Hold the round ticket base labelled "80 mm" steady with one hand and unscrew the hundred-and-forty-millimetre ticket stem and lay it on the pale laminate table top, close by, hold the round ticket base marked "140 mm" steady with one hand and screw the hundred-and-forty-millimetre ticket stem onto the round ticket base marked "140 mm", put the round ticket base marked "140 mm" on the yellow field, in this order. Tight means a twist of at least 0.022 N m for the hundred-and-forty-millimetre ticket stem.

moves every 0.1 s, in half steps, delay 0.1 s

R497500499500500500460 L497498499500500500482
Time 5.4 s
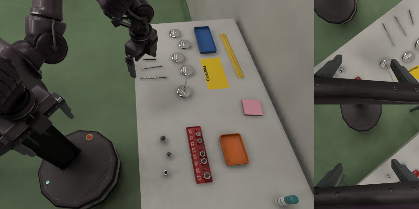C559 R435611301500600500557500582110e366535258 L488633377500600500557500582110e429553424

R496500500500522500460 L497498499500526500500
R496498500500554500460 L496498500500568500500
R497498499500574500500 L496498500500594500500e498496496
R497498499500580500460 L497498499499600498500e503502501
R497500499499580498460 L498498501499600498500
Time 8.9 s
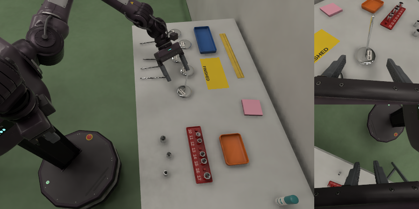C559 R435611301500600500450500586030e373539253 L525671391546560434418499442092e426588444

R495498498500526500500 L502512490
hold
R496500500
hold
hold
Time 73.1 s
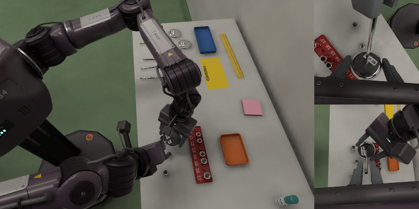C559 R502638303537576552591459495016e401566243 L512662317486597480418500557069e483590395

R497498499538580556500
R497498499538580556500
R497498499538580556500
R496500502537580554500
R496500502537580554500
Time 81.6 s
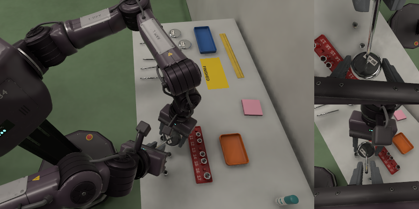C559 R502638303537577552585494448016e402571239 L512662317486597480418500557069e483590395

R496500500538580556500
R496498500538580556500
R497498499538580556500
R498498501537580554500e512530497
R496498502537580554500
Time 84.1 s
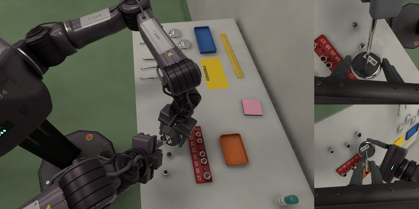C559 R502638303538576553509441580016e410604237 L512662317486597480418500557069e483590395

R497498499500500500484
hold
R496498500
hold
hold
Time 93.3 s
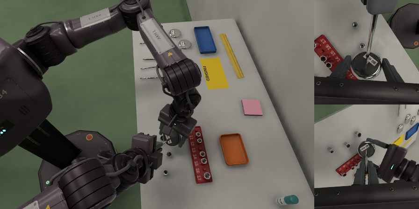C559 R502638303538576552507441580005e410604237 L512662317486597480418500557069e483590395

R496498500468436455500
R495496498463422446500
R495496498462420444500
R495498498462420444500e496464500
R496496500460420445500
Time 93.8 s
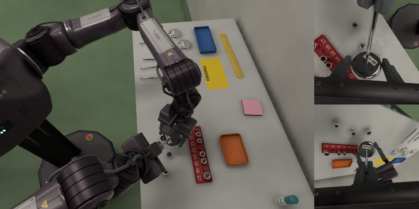C559 R502638303538576553431485571005e408597235 L512662317486597480418500557069e483590395

R496496500459420443500
R495496498461420442500
R495496498462420444500
R495496498462420444500
R495496498461420442500e495460509
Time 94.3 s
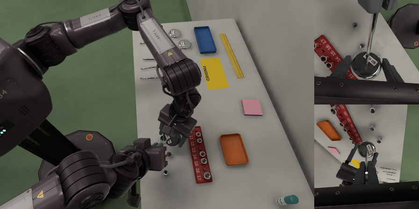C559 R502638303537576553411545498005e406588234 L512662317486597479418500557069e483590395

R495496498461420442500
R495496498462422444500
R497496499462422444500
R497496499461420442500
R497496499461420442500
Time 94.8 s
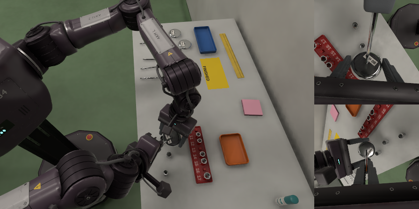C559 R502638303537576553474563427005e404578236 L512662317486597479418500557069e483590395

R495496498461422442500
R495496498461422442500
R497496497461420442500e496466521
R497496499462420444500
R497496499462420444500
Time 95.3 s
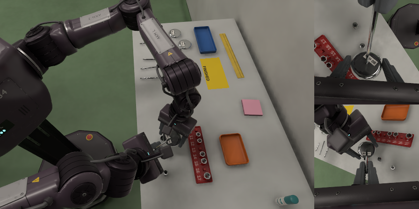C559 R502638303537577552562522424005e402569241 L512662317486597479418500557069e483590395

R496496500461420442500
R495496498461420442500
R495496498462420444500
R497496497462420444500
R497496499462422444500e503494514
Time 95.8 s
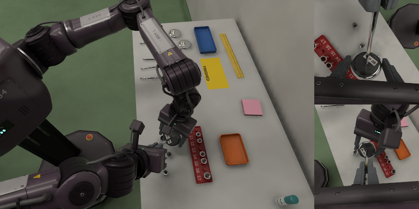C559 R502638303538576553591460493005e401561247 L512662317486597480418500557069e483590395

R496498500462422444500e505502507
R496500500462420444500e506502508
R496498500462418444500
R496498500463426448500
R496498500478454468500
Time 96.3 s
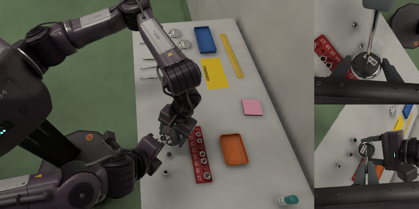C559 R502638303538576552538436567005e400558251 L512662317486597480418500557069e483590395

R496498500494484490500
R497498499499498498500
hold
R495496498
R490486491
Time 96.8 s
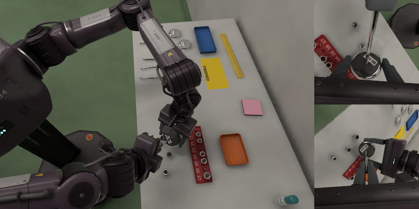C559 R502638302537577552530437571005e400558252 L512662317486597480418500557069e483590395

R485474485 L497496503
R483470481 L502498521494494500500
R483472481 L507502543486486502500e480512556
R490484491 L512506566479480502500
R496492500 L518506579476478504500
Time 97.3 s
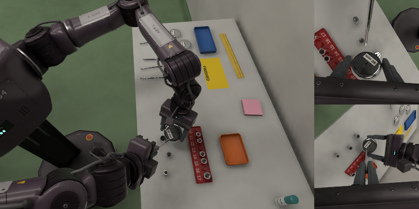C559 R499632298538576552530436571005e396555250 L514663326487594469413504549069e479593407

L519506583474476504500
R500500500502500499500 L518506581474474504500
R511510515508500499500 L518506581476476504500
R523518536514500497500 L519504583474476506500
R538530556520500496500 L520506585473478507500
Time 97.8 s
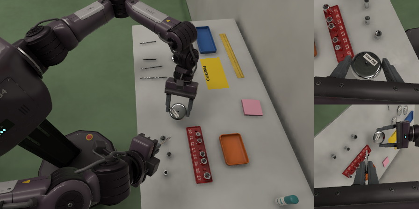C559 R502634303538573557530432568005e400559249 L521665349493583445404509526069e463604428

R549536571526498496500 L520506585473478507500
R553538576528498495500 L520504585473478509500
R549536573526498496500 L519504583474480511500
R540530561522500495500 L519508583473480509500
R530520546517500495500 L518516579473480509500
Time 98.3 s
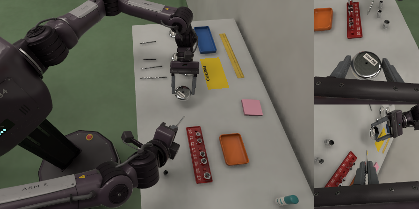C559 R516644322539557572526418551005e414580253 L528668373499565424400504504069e452607436

R514510524510500498500 L510534556481486506500e504508498
R500502506504500498500 L503552529491492504500
L502556510
L497552503500498500500
L496532500
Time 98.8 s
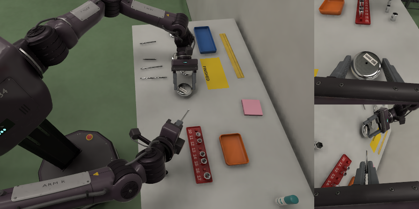C559 R519646324540553575525415547005e416585254 L530682381503558418400500497069e453608435

L496514500
hold
L496498500
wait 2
L497500499500500500519
hold
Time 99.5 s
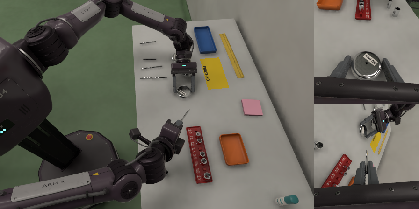C559 R519646325540553575525415547005e416585254 L530684381503558418400500496069e453608435

hold
R498498501
L497498499
hold
hold
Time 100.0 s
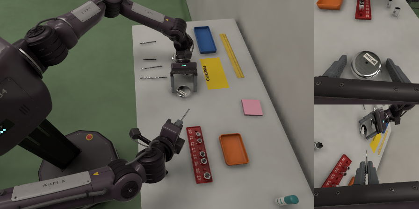C559 R519646325540553575525415547005e417585254 L530684381503558418400500496088e453608435

hold
L495476504
L494452507500502500462
L484432493498506501500
L475418476498512501500
L468414459498518501500
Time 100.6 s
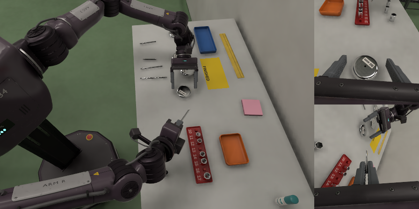C559 R519646325540553575525415547005e416585254 L528673381501557418400500499088e451608437

R497498497 L466422449496520502500
L477452464496514502500
L490482487e510486494
Le507482497
hold
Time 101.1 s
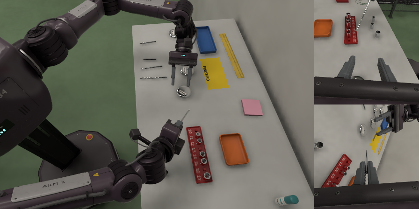C559 R519646325540553575525415547005e416585254 L523660373491556417400499510050e452605436

hold
Le504486498
hold
hold
Le504484498
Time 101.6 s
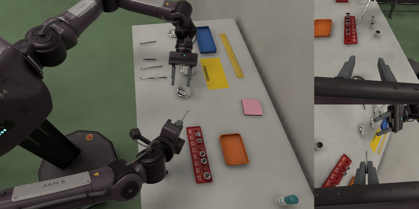C559 R519646325540553575525415547005e416585254 L523660373491556417401499510050e452603436

hold
Le504488500
R496498500
Le504486498
Le502480499
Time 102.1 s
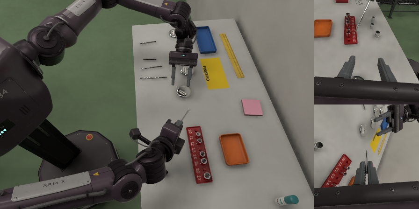C559 R519646325540553575525415547005e416585254 L523660373491555417401499510050e451598436

Le503480497
hold
Le503482497
Le502476495
Le503480497
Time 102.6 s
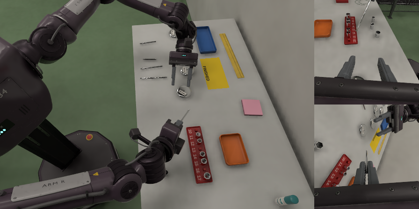C559 R519646325540553575525415547005e416585254 L523660373491556417401499510050e450592436

Le504484494
Le504482494
Le504482494
Le506484493
Le506486493
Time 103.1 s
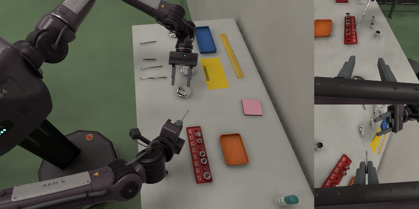C559 R519646325540553575525415547005e416585254 L523660373491556417401499510050e450586434

Le507484491
L496498500e509484490
L496498500499500498480e511486489
L492478482497506499500e513488488
L487446453496516502500e515484483
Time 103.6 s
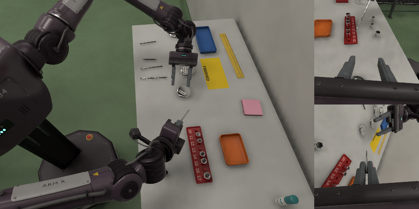C559 R519646325540553575525415547005e416585254 L523660373491555417401499511050e452581432

L496438439496522500500
L512454441494522500500
L525468446494522502500
L528480452494520502500
L526488453494518500500
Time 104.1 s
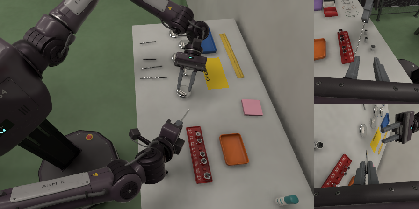C559 R519646325540553575525415547005e416585254 L526648357473551419405499531030e463582423

L522492454493516499500
L512504456496516500500
L494522459496516500500
L485528469496512500500
L488516486
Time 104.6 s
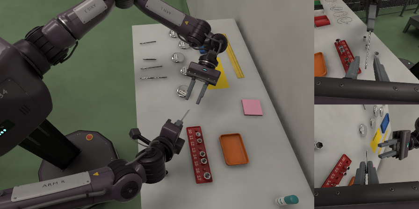C559 R519646325540553575525415547005e416585254 L530651345460547422411500546030e473588414

hold
L494496500500500500500
hold
hold
L491508495500500500488
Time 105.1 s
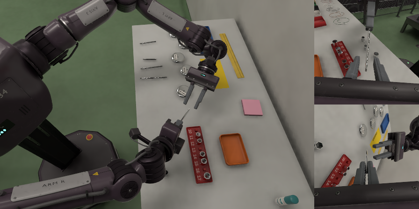C559 R519646325540553575525415547005e416585254 L529652344458547422412500547030e473589414

L487518490
L487520488
L487518488501500497500
L489512494
hold
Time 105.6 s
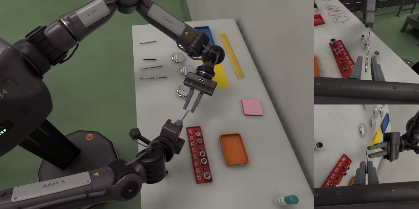C559 R519646325540553575525415547005e416585254 L527657342459547422412500547018e474590413

L496496500
L496496500500500500482
hold
hold
hold
L496496500
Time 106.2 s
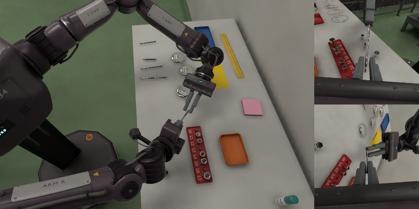C559 R519646325540553575525415547005e416585254 L527657342459547422412500547005e474590413

hold
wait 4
L494496500
hold
hold
R497498499500500500525
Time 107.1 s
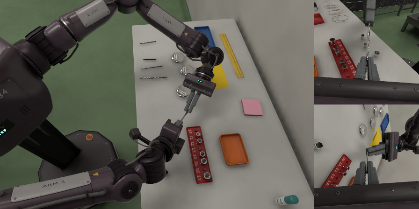C559 R519646325540553575525415547005e416585254 L528657342459547422412500547004e474590413

L494496500
hold
R496498500
hold
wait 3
R492492492 L498500505
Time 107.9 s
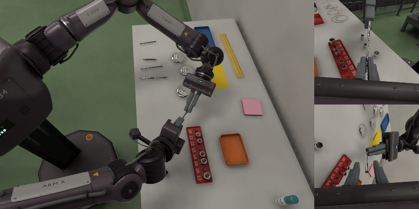C559 R519646325540553575525415547030e416585254 L527657342458547422412500547004e474589413

R484482476 L502508514
R479474465 L494512526506494500500
R478472463 L479512539514488498500
R480476472 L469510545520484496500
R487486484 L462512550524480496500
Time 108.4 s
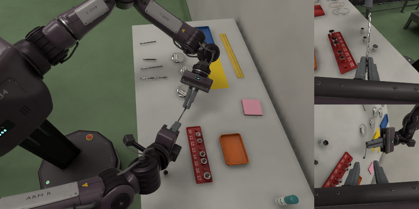C559 R515640317540553575525415547030e412579248 L525661350466555424408498540004e469584417

L461514553524480496500
L462516555524480496500
L462516555524478496500
L460514555524476496500
L459512554524476496500e453454506
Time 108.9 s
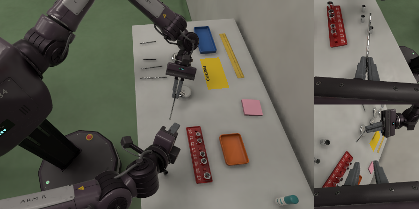C559 R514640317540553575525415547030e412579248 L516666365484572433402495518004e456568422

L459512554524476495500
L459514554523476493500
L463522552521476493500
L468534548518478497500
L478550531512486497500
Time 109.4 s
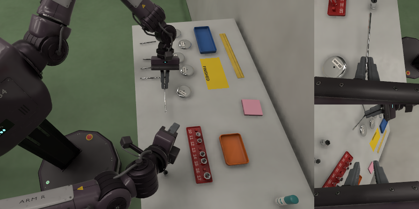C559 R514640316540553575525415547030e412579248 L506672380502585448400499494004e444558422

L488558513506494498500
L493554505
L496542502
L497524499
L497510499
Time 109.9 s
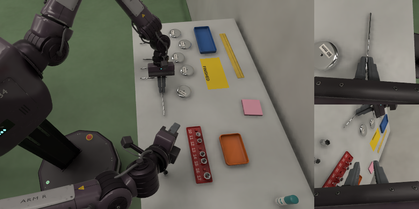C559 R514640317540553575525415547030e412579248 L505685382504586450400500491004e449564424

hold
hold
hold
hold
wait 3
R500498500
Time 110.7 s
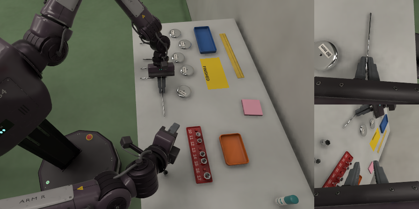C559 R514640317540553575525415547030e412579248 L505685382505586450400500491004e450565424

hold
hold
L496502500502500499518
hold
hold
hold
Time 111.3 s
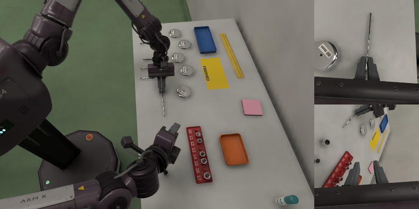C559 R514640317540553575525415547030e412580248 L505685382505587450400501492004e450564423

hold
L493504499499500503500
L490502498499500503508
L490478498
L490438498
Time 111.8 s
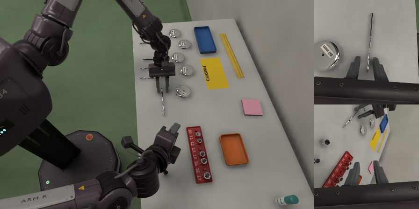C559 R515640317540553575525415547030e412580248 L505685382504586450400500491029e449563423

L497406497
L495400498
L497426499500500500500
L498468501
R498500501
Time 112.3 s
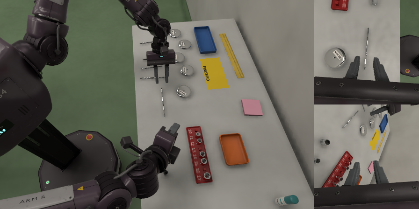C559 R514639316540553575525415547030e412580248 L505664382505587450400500491029e438553420

hold
hold
hold
hold
L498498496
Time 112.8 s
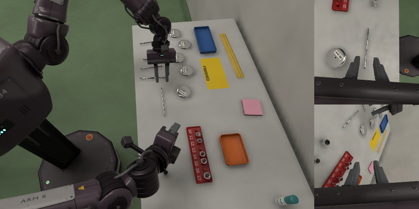C559 R514640317540553575525415547030e412579248 L505664382504586450400500491029e438553420

hold
hold
hold
L496502500500500500496
L496522500
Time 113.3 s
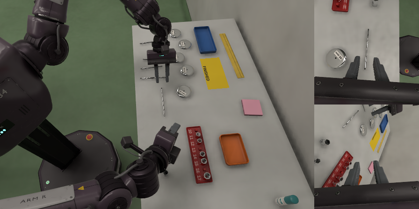C559 R514640317540553575525415547030e412579248 L505664381504586450400500491029e438553420

L498544501
L498562501
L498570501
L497560499
L497544499
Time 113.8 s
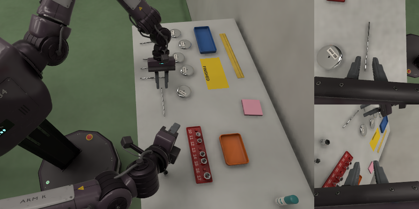C559 R515640317540553575525415547030e412579248 L505679382504586450400499491025e448562423

L496526500
L496512500
L497504499
hold
hold
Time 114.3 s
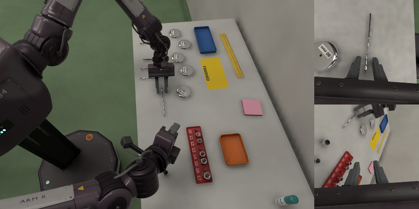C559 R514640316540553575525415547030e412579248 L505685382504586450400500491025e450564424

hold
hold
L497498499500502500475
hold
hold
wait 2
